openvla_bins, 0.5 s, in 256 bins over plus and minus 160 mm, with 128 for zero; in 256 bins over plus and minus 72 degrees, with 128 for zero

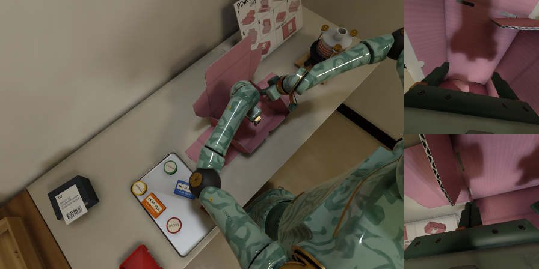R 263 -182 891, -33 -2 94, -73 64 -24, 2. L 178 -81 835, 23 18 96, -69 -67 29, 98. Base. Camera 827, -3 -39 -92

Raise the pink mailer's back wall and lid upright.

128 128 128 128 128 128 0 82 182 77 111 111 135 254 128 128 128
